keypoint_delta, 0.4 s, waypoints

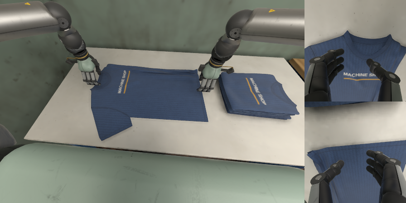R 278 473 408, 0 100 6, -9 6 -99, 56, tips 0 -38 145, 23 36 147, 0 36 147, -23 36 147. L -319 470 452, 0 100 5, 9 -5 99, 57, tips 0 38 145, 23 -36 147, 0 -37 147, -23 -37 147. Base. Head 5 58. Camera 1354, 0 85 53, 100 0 0

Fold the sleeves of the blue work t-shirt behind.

R492540420500504492499496483t500500500i500499500m500500500r500499500 L493541415499504494498496485t500501500i500500500m500500500r500500500 B500500500
